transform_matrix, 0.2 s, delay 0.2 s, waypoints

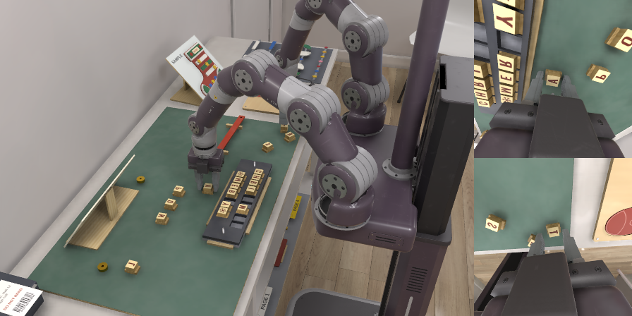R 322 -360 64, 0 0 -100, 11 -99 1, 39. L 465 18 34, 0 -1 -100, 99 11 0, 39. Base. Camera 21 1082 991, 25 -76 -60, -95 -30 -2
right matrix: 0.994 0.112 0.005 0.322 0.112 -0.994 -0.005 -0.360 0.004 0.005 -1.000 0.064; gripper: 0.039
left matrix: -0.106 0.994 -0.003 0.465 0.994 0.106 -0.007 0.018 -0.007 -0.004 -1.000 0.034; gripper: 0.039
base: 0.000 0.000 0.000

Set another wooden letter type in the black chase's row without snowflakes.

right matrix: 0.993 0.117 0.008 0.322 0.117 -0.993 -0.005 -0.360 0.008 0.006 -1.000 0.063
left matrix: -0.112 0.994 -0.003 0.466 0.994 0.112 -0.009 0.018 -0.008 -0.004 -1.000 0.034; gripper: 0.021
base: 0.000 0.000 -0.001
